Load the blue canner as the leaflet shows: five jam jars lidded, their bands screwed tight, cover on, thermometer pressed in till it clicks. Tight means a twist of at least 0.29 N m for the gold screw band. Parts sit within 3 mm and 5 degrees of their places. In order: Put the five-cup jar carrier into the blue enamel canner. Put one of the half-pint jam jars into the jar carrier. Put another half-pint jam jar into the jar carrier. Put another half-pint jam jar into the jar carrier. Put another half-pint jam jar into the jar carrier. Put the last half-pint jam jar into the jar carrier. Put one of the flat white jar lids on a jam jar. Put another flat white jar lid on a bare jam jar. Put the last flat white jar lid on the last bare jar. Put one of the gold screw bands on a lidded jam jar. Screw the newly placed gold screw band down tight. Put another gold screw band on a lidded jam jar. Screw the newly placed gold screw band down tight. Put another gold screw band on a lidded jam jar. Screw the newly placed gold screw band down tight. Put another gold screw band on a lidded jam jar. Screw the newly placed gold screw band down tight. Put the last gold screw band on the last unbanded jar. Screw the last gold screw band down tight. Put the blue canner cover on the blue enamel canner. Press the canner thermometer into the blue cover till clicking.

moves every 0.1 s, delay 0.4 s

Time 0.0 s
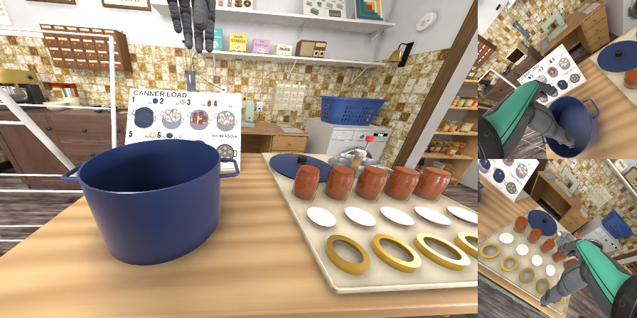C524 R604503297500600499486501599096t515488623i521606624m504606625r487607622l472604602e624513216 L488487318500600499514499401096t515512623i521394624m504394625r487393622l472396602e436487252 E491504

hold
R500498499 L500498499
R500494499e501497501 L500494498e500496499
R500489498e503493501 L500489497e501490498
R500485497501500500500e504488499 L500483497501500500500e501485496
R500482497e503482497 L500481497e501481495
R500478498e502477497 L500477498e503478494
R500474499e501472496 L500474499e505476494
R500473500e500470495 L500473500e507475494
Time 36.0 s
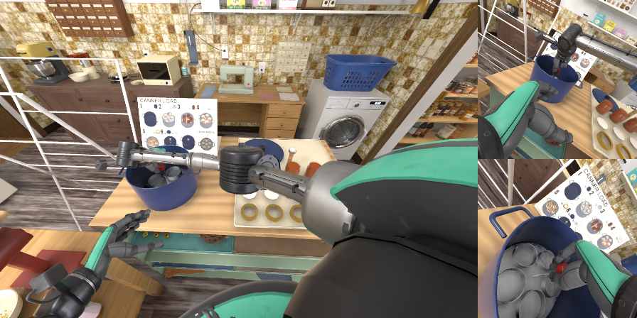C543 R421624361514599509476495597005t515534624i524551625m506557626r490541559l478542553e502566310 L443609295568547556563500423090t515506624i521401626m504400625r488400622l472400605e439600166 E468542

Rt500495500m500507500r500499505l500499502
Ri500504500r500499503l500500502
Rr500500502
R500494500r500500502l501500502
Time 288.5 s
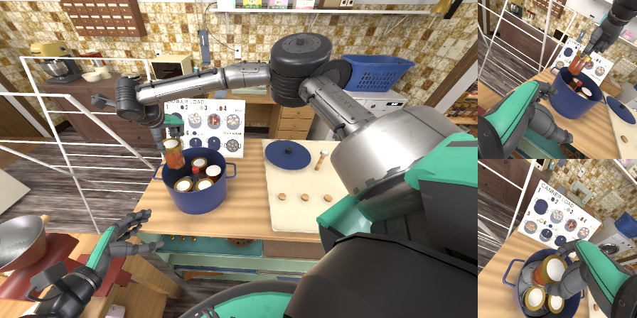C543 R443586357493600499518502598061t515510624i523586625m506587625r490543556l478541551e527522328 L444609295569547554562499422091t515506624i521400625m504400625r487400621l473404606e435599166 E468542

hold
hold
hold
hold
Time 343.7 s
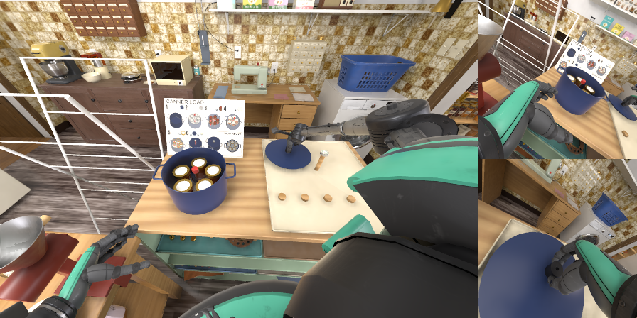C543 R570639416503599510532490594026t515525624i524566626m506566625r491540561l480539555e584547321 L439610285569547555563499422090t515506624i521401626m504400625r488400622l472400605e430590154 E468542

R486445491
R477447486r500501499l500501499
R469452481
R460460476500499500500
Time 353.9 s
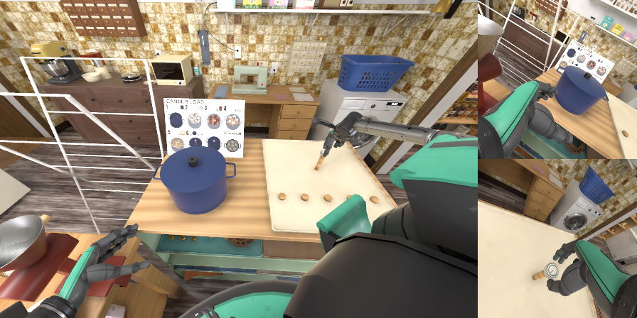C543 R601620388499600500548501588039t515520625i524573626m506574625r490540566l479539560e613542289 L439610285569547555563499422090t515506624i521401626m504400625r488400622l472400605e430589155 E468542

R500500500r500500497
R500498501t503527491i498486496m499489496r500500497l501501497
R501496501
R501491501r500500497
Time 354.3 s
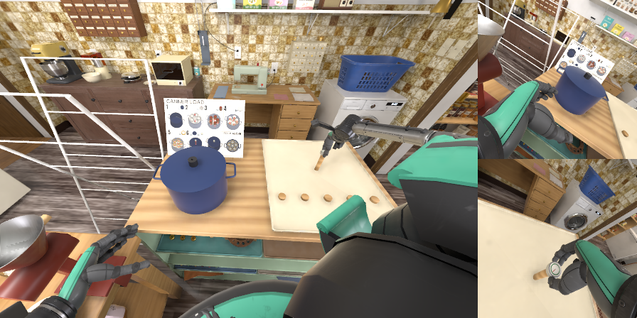C543 R601622388499600500548501588029t515524624i524569625m506569625r490540565l479539559e613542290 L439610285569547555563499422090t515506624i521401626m504400625r488400622l472400605e430589155 E468542

R501486500r500500497l500500498
R500482500
R500477500r500501497l500500498
R500468500e503504492
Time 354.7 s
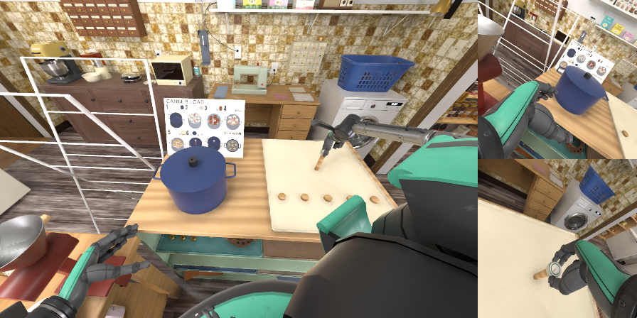C543 R601621388499600500548501588027t515525624i524568625m505568624r490540561l479540555e613542290 L439610285569547555563499422090t515506624i521401626m504400625r488400622l472400605e430589155 E468542

R498459499t502519495i499489497m501494498l500501498
R486452497m501493498r500501499
R473452494t502523494i498487497m501492498l500501499
R455462491t503526492i498486496m500490497r499501499l500501500
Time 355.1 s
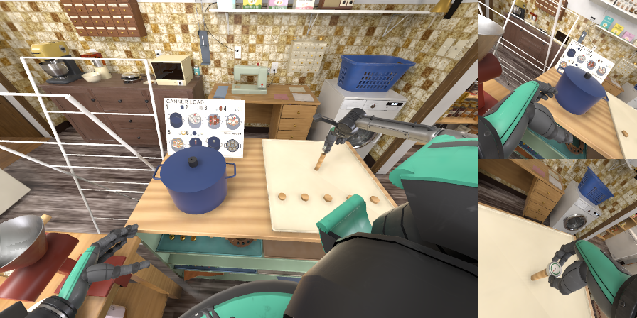C543 R601614388499600500548500588027t515526624i524569625m505568624r490540558l479540553e614542288 L439610285569547555563499422090t515506624i521401626m504400625r488400622l472400605e430589155 E468542

R442476488t503527491m500489496r499501499l500501500
R434488486i498485496r499502499
R432495486t503526491
R431498486500500500500
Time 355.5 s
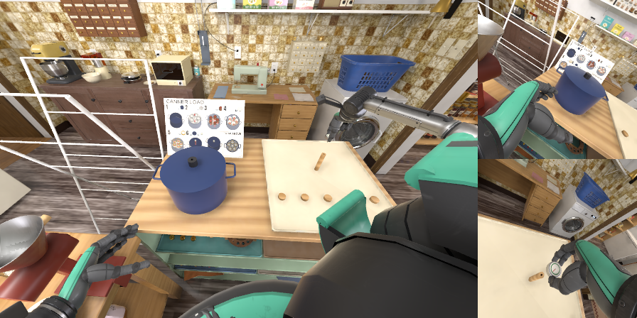C543 R596597387499600500548500588028t514526624i524568625m506568624r490541557l478541551e615543285 L439610285569547555563499422090t515506624i521401626m504400625r488400622l472400605e430589155 E468542

R431499486
R432500486
R432500486
R432500485e466488538 Le500500499
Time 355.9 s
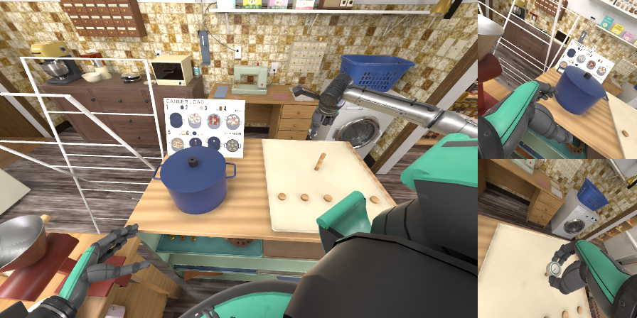C543 R575590382500600500548500588027t514526624i525569625m507568625r490543556l478542551e612540292 L439610285569547555563499422090t515506624i521401626m504400625r488400622l472400605e430589155 E468542

R432499485
R433498486
R433500486
R433500485e448489530
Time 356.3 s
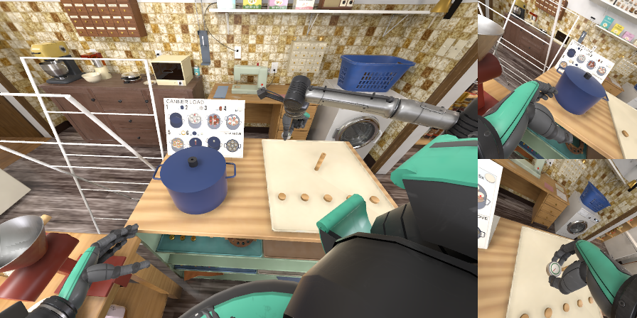C543 R544590376500600500548500588027t514526624i525569625m507568625r489543556l478542551e603537306 L439610285569547555563499422090t515506624i521401626m504400625r488400622l472400605e430589155 E468542

R433500485t504526491i497484495e444489526
R433499485500500501500e441492521
R432499485e439495516
R433500485
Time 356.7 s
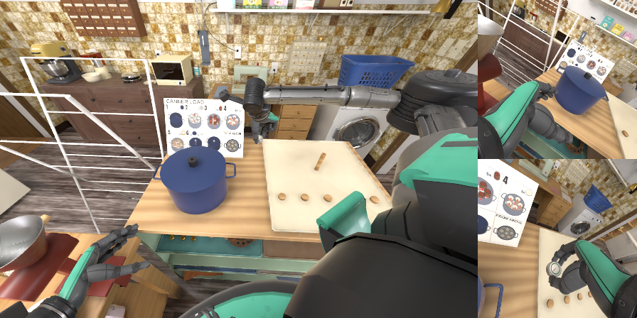C543 R517590370500600500548500588027t514526624i525569625m507568625r489543556l478542551e585532321 L439610285569547555563499422090t515506624i521401626m504400625r488400622l472400605e430589155 E468542

R434498486
R442499487
R451500488
R464500491e465501496
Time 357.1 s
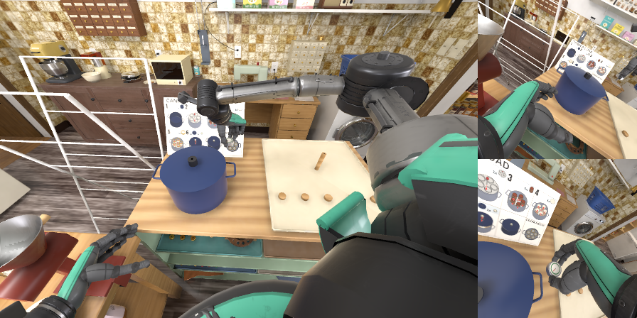C543 R489589364500600500549500587027t514526624i525569625m507568625r489543556l478542551e561528330 L439609285569547555563499422090t515506624i521401626m504400625r488400622l472400605e430589155 E468542

R476499494e477499496
R489499498t505526491e488496497
R497501499t505518495i497488497m499492497e497501500
Rt504518495e501501500
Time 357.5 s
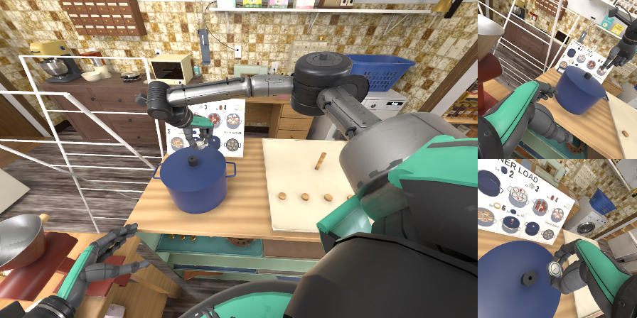C543 R465589358500600500549500587027t514526624i525569625m507568625r489543556l478542551e538529331 L439609285569547555563499422090t515506624i521401626m504400625r488400622l472400605e430589155 E468542

Rm500493498
Ri498488497
hold
hold
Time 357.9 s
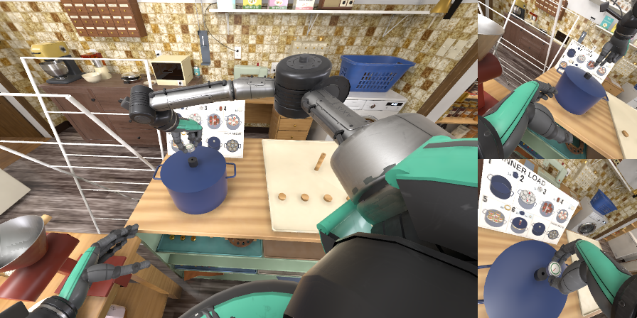C543 R459590357500600500548500587027t515526624i525569625m507568624r489543556l478542551e531530330 L439610285569547555563499422090t515506624i521401626m504400625r488400622l472400605e430590155 E468542

R500507500500494501500t501518495
R499515500500489501500
R500519499500491500500
R500516499500496500500
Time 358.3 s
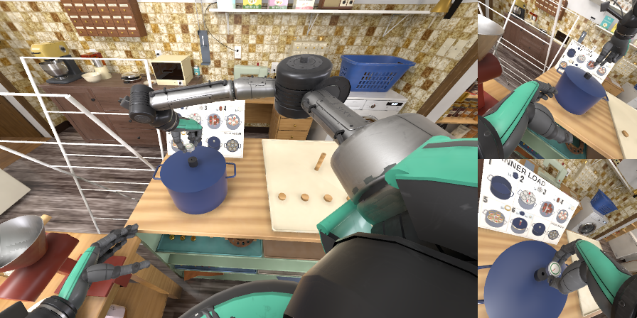C543 R459590357500600500548500588028t517526624i523569625m506568625r489543556l478542551e531530330 L439610285569547555563499422090t515506624i521401626m504400625r488400622l472400605e430589155 E468542

R500513500
R500509500
R500508500t500518495
R500508499
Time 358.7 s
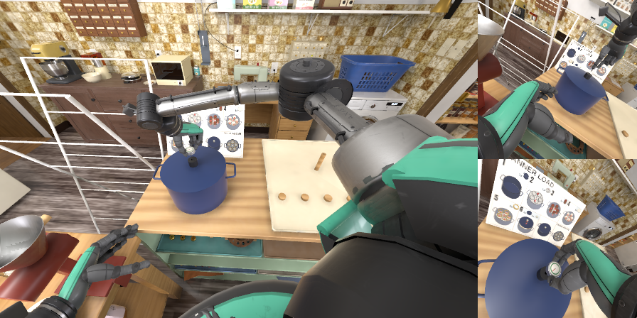C543 R458595357499600500539501592028t516526624i523569625m506568625r489543556l478542551e533531331 L439610285569547555563499422090t515506624i521401626m504400625r488400622l472400605e430589155 E468542

R500508500
R500509500t501521494i499487497m500491497
R499510500t502523493i498485496m500490497
R499510500t502526491i498484495m500489496
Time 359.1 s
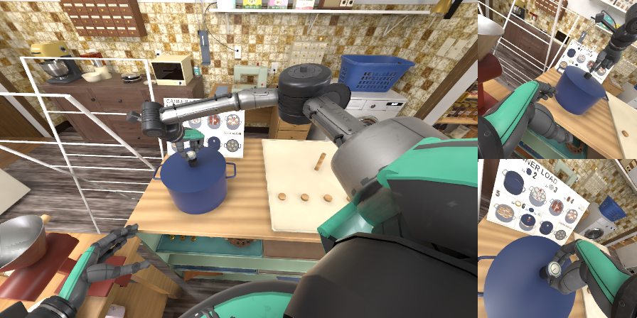C543 R459599357499600500539501592028t516526624i523569625m506568625r489543556l478542551e533534331 L439610285569547555563499422090t515506624i521401626m504400625r488400622l472400605e430589155 E468542

R500512500
R501513500
R500512499t504526491
R500509500
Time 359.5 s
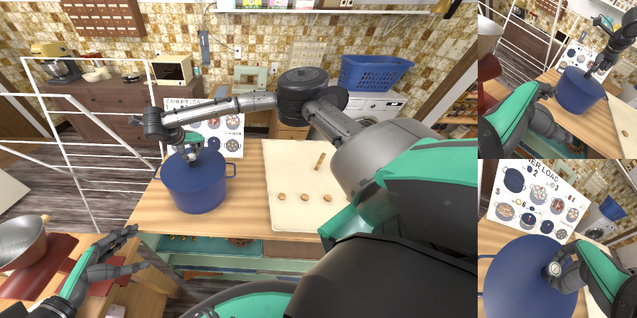C543 R458601357499600500539501592028t515526624i524569625m506568625r489543556l478542551e533535331 L439610285569547555563499422090t515506624i521401626m504400625r488400622l472400605e430589155 E468542

hold
hold
R501505500
R501501500e501496500
